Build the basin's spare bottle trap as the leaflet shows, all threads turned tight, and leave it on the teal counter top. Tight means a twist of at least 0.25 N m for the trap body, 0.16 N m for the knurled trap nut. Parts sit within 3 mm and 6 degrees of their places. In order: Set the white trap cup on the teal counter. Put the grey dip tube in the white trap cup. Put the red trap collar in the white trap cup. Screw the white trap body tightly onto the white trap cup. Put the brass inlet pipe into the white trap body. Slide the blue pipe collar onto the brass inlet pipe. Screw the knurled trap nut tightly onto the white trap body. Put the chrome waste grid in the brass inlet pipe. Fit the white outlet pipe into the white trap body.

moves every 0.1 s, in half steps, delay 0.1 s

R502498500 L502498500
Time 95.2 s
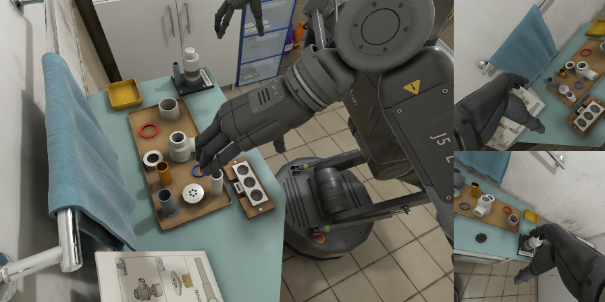C555 R511596414500600500401500488096t515488623i521606624m504606625r487607622l472604602e552576490 L508579303500600500599500512096t515512623i521394624m504394625r487393622l472396602e578570254

B500499504
B501497515
B503494531
B504492547
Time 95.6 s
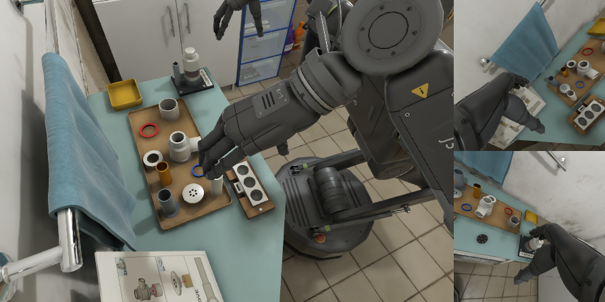C555 R510596412500600500401500485096t515488623i521606624m504606625r487607622l472604602e550576489 L510579300500600500599500515096t515512623i521394624m504394625r487393622l472396602e579570254

B505489559
B506488567
B506486573
B506487574
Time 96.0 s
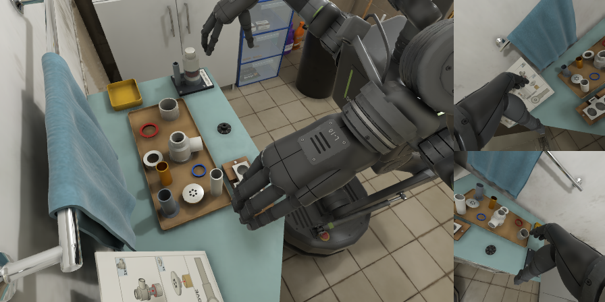C555 R502596394500600500405500468096t515488623i521606624m504606625r487607622l472604602e531576479 L522579285500600500595500532096t515512623i521394624m504394625r487393622l472396602e597570251

B506487572
B506488567
B505489559
B504491546
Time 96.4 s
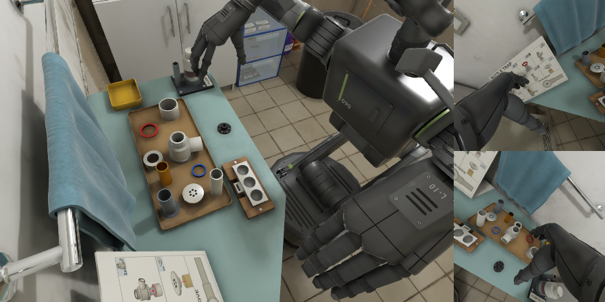C555 R498596373500600500414500449096t515488623i521606624m504606625r487607622l472604602e508576461 L540579270500600500586500551096t515512623i521394624m504394625r487393622l472396602e621570253

B503494531
B501497516
hold
hold
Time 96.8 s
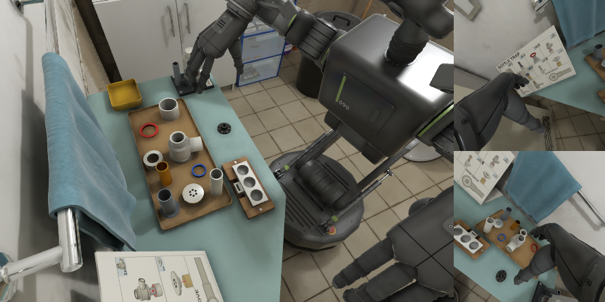C555 R498596365500600500418500443096t515488623i521606624m504606625r487607622l472604602e499576451 L547579265500600500582500557096t515512623i521394624m504394625r487393622l472396602e632570255

hold
hold
hold
hold
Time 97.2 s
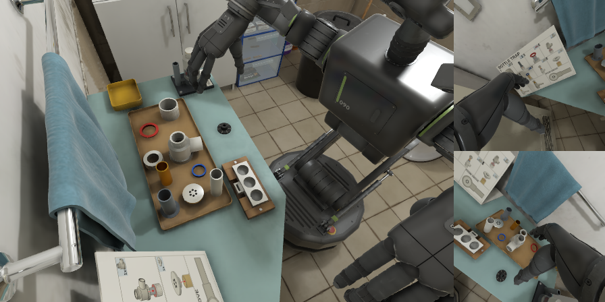C555 R498596365500600500418500443096t515488623i521606624m504606625r487607622l472604602e499576451 L547579265500600500582500557096t515512623i521394624m504394625r487393622l472396602e632570255

Ri501500500r500487501l500497502
Ri502500500m501500500r500460494l502476507
Ri502500500m502500500r502439468l506444494
Rm502500500r503449451l507439465
